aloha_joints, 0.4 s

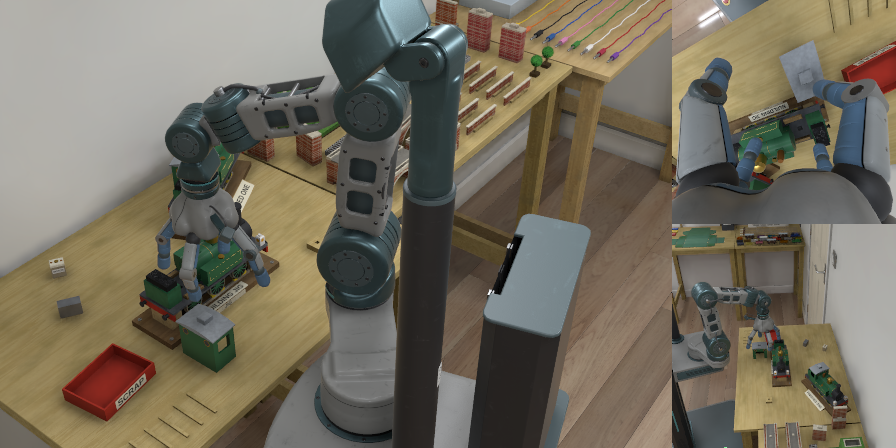R joints 65 -72 -12 129 0 63 1, 382 -117 143, 0 0 -100, 99 11 0, 156, tips 0 -94 157, 62 0 157, 0 82 160, -62 0 158. Torso joints 576. Base. Camera -258 888 1121, 30 -74 -60, -93 -37 -1
[1.135, -1.263, -0.206, 2.247, -0.005, 1.097, 0.025, 0.98, 0.000, -0.094, 0.157, 0.062, 0.000, 0.157, 0.000, 0.082, 0.160, -0.062, 0.000, 0.158, 0.576, 0.000, 0.000, 0.000]

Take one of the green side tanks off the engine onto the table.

[1.187, -1.067, -0.095, 2.138, 0.004, 1.093, 0.132, 1.00, 0.000, -0.094, 0.158, 0.061, 0.000, 0.157, 0.000, 0.091, 0.158, -0.062, 0.000, 0.158, 0.576, 0.000, 0.000, 0.000]
